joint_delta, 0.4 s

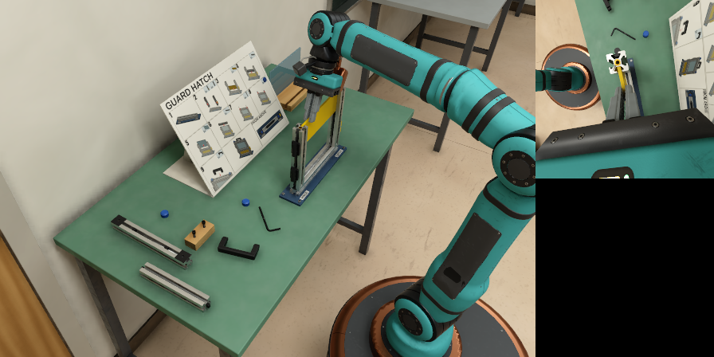R joints 19 -12 104 18 94 70, 507 -79 241, -1 33 -95, 100 3 0, 5. Camera 17 824 977, 41 -60 -68, -82 -57 0

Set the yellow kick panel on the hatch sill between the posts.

R499504602498397470495
